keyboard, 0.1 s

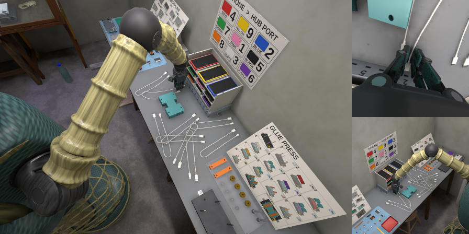R 110 910 733, 8 100 3, -45 1 89, 15. Base. Camera 943, 9 87 48, 100 -10 0

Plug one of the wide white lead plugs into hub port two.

> w1 x15
